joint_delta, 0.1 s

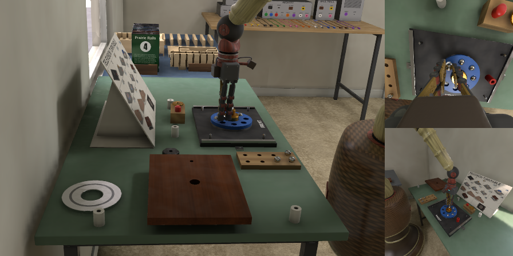R joints 17 15 33 94 0 37 -48, 550 -163 66, 1 0 -100, 51 -86 1, 17. Torso joints 181. Base. Camera 302 1187 577, 23 -89 -38, -96 -27 4

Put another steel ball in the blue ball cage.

R500508505498500488498493 B500500500
